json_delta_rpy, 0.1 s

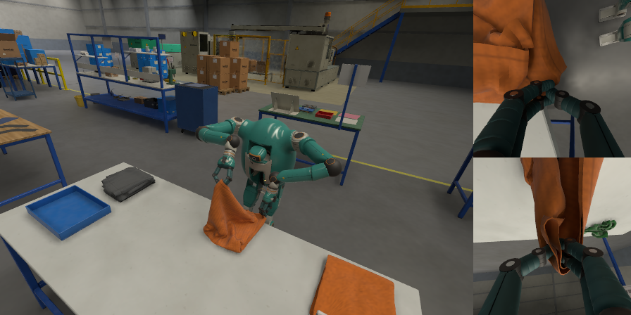R 617 27 293, 69 14 -71, -13 99 6, 0, tips 0 -4 141, 12 6 144, -12 6 144. L 388 190 26, 24 -7 -97, -93 26 -25, 0, tips 0 -1 140, 12 -4 145, -12 0 142. Base. Camera 1376 554 909, -77 -45 -45, -52 85 5

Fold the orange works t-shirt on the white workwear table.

{"right": {"position": {"x": -2.0, "y": 1.0, "z": 0.0}}, "left": {"position": {"x": -2.0, "y": 2.0, "z": -1.0}}}
